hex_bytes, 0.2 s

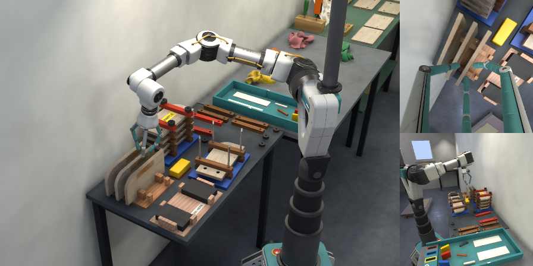R -220 1238 1656, -16 98 10, 83 19 -53, 38, tips 0 -25 200, 22 13 199, -22 13 200. Base. Camera 1437, 0 57 82, 100 0 0

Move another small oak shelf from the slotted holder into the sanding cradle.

7ED84E937800800800C88800800800800800800800800800800800800
